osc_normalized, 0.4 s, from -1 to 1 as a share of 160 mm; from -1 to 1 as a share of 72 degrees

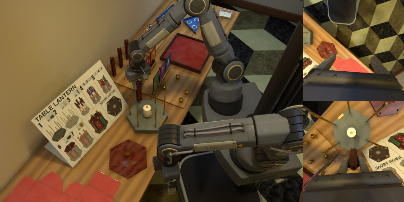R 444 -301 976, 0 1 -100, 95 31 0, 31. L 435 222 1124, 0 0 -100, 0 100 0, 110. Base. Camera 556 573 1987, -12 -60 -79, -98 20 0

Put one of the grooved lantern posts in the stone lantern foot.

[-0.006, 0.004, -0.166, 0.000, 0.000, 0.000, 1.00, 0.000, 0.001, 0.000, 0.000, 0.000, 0.000, -1.00, 0.000, 0.000, 0.000]
